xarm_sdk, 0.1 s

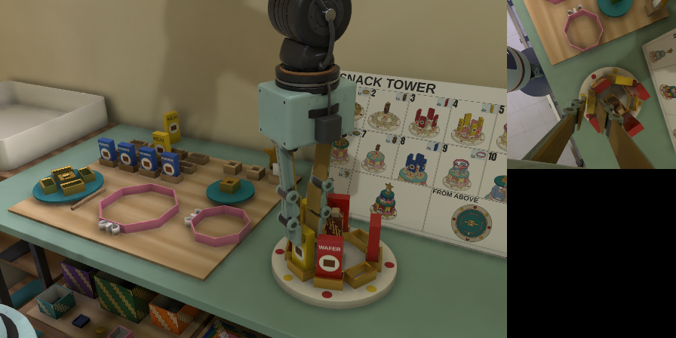R 466 -317 111, 0 1 -100, 86 -50 -1, 28. Camera -140 -580 551, 77 45 -45, 49 -87 -4
arm.set_servo_cartesian([465.7, -316.9, 111.4, -179.7, -0.3, 59.9])
arm.set_gripper_position(136)

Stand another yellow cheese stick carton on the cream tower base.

arm.set_servo_cartesian([468.4, -311.6, 130.5, -179.7, -0.3, 60.1])
